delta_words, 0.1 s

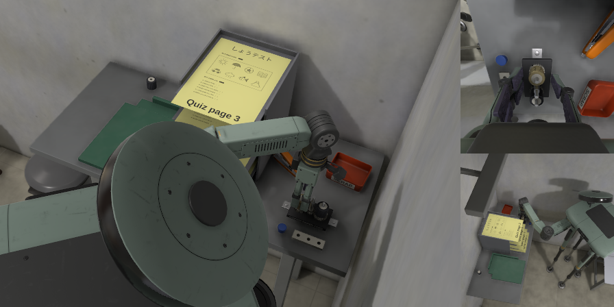R 250 1112 845, -1 100 0, 40 0 92, 52. Base. Camera 1982, 4 75 66, 100 -5 0

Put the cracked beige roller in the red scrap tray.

R down 8 tipaway 0 B500500500
